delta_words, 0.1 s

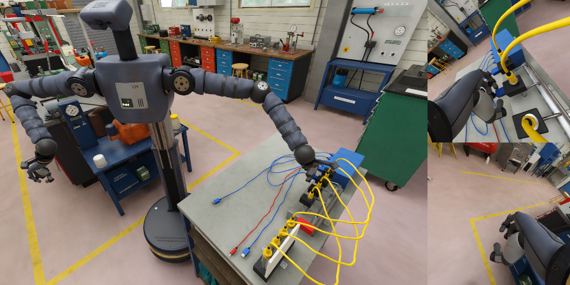R -858 685 658, 3 99 -11, -99 4 10, 17, tips 17 25 106, 17 69 108, 6 43 74, -10 40 66, -21 40 59. L 418 676 629, 8 99 -7, -66 0 -76, 9, tips 17 -28 106, 17 -70 109, 5 -34 87, -10 -42 58, -22 -41 52. Base. Camera 807, -3 59 81, 100 4 0

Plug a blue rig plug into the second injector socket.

R right 0t500500500i500500500m500500500r500500500l500500500 L right 0 open 6t500503500i499500499m501492490r500501505l500501503 B500500500
